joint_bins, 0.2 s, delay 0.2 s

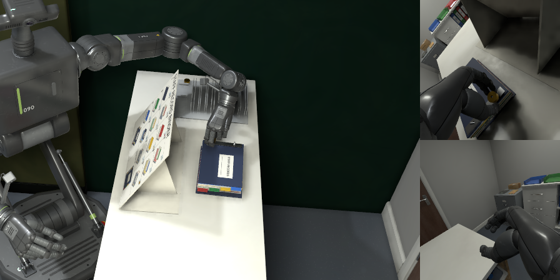R joints 95 67 -99 112 14 -24 133, 589 -206 201, 46 71 -53, 89 -35 29, 35, tips 15 22 124, 24 72 125, 7 72 125, -10 40 66, -21 39 60. L joints 12 80 -5 86 114 -76 -70, 400 482 57, 0 0 -100, -47 88 0, 25, tips 16 -26 125, 24 -68 125, 6 -66 125, -10 -43 56, -22 -42 51. Torso joints 234. Base. Camera 1427 -524 1383, -53 51 -68, 63 77 9

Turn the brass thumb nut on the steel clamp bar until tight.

129 128 128 128 128 128 128 93 128 128 128 128 128 128 128 128 128 128 128 128 128 128 128 86 106 187 151 84 136 191 70 127 128 128 128 128 128 128 127 128 128 129 131 127 128 130 128 128 128 128
